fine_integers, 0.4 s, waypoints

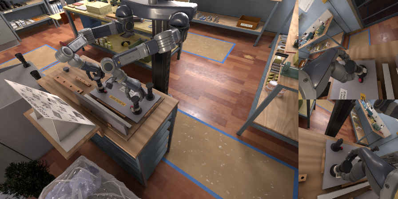R 523 -172 1004, 0 0 -100, -79 61 0, 47, tips 15 15 124, 24 78 126, 7 77 125, -10 41 66, -21 39 60. L 567 158 1004, 0 0 -100, 38 -93 0, 45, tips 15 -16 124, 24 -76 126, 6 -76 125, -10 -40 66, -21 -39 60. Base. Camera 1001 509 1605, -57 -34 -75, -48 88 -4
52266,-17207,100405,-13820,28176,-30,4737,1538,1502,12436,2409,7790,12570,665,7688,12549,-973,4069,6555,-2142,3863,5985,56677,15792,100382,-30799,-6069,-34,4471,1530,-1598,12447,2383,-7584,12569,636,-7554,12540,-958,-3970,6611,-2114,-3918,5992,0,0,0

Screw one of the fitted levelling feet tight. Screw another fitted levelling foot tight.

52235,-17118,100345,-6363,30776,-51,2844,1536,1712,12442,2410,7024,12571,624,7399,12476,-976,4074,6559,-2119,3859,5990,56699,15953,100420,-31401,1220,21,4075,1535,-1620,12393,2392,-7206,12533,656,-6890,12541,-963,-3970,6613,-2063,-3879,5917,11,5,1
